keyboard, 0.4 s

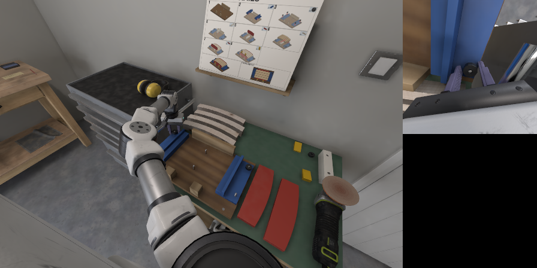R -149 621 638, 0 100 0, -100 0 6, 38. Base. Head 22 45. Camera 663, 0 71 71, 100 0 0

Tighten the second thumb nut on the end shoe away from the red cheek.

> q44
